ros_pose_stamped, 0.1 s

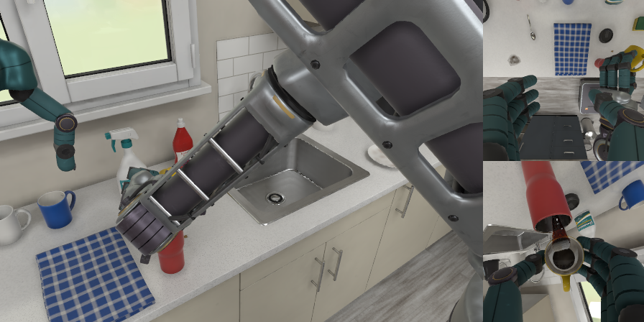R 761 309 1133, 79 -36 -50, 54 79 28, 70, tips 0 -49 232, 37 41 234, 0 50 235, -37 41 234. L 714 584 1332, 0 0 -100, 0 -100 0, 122, tips 0 76 232, 37 -74 235, 0 -74 235, -37 -74 235. Camera 81 536 1672, 70 -47 -54, -56 -83 1
right_pose: {position: {x: 0.7609, y: 0.3086, z: 1.1328}, orientation: {x: 0.324, y: 0.804, z: -0.024, w: 0.498}}
right_gripper: {position: 0.0701}
right_thumb: {thumb_x: 0.0000, thumb_y: -0.0489, thumb_z: 0.2316}
right_index: {index_x: 0.0368, index_y: 0.0405, index_z: 0.2338}
right_middle: {middle_x: 0.0000, middle_y: 0.0495, middle_z: 0.2349}
right_ring: {ring_x: -0.0368, ring_y: 0.0415, ring_z: 0.2339}
left_pose: {position: {x: 0.7138, y: 0.5842, z: 1.3317}, orientation: {x: 1.000, y: 0.000, z: -0.002, w: 0.001}}
left_gripper: {position: 0.1217}
left_thumb: {thumb_x: 0.0000, thumb_y: 0.0762, thumb_z: 0.2323}
left_index: {index_x: 0.0368, index_y: -0.0738, index_z: 0.2347}
left_middle: {middle_x: 0.0000, middle_y: -0.0738, middle_z: 0.2347}
left_ring: {ring_x: -0.0368, ring_y: -0.0738, ring_z: 0.2347}

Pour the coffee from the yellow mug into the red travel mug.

right_pose: {position: {x: 0.7544, y: 0.3133, z: 1.1354}, orientation: {x: 0.293, y: 0.782, z: -0.026, w: 0.549}}
right_gripper: {position: 0.0554}
right_thumb: {thumb_x: 0.0000, thumb_y: -0.0237, thumb_z: 0.2255}
right_index: {index_x: 0.0369, index_y: 0.0302, index_z: 0.2316}
right_middle: {middle_x: 0.0000, middle_y: 0.0297, middle_z: 0.2309}
right_ring: {ring_x: -0.0369, ring_y: 0.0297, ring_z: 0.2318}
left_pose: {position: {x: 0.7137, y: 0.5841, z: 1.3318}, orientation: {x: 1.000, y: 0.000, z: -0.001, w: 0.001}}
left_gripper: {position: 0.1221}
left_thumb: {thumb_x: 0.0000, thumb_y: 0.0763, thumb_z: 0.2324}
left_index: {index_x: 0.0369, index_y: -0.0742, index_z: 0.2347}
left_middle: {middle_x: 0.0000, middle_y: -0.0742, middle_z: 0.2347}
left_ring: {ring_x: -0.0369, ring_y: -0.0742, ring_z: 0.2347}
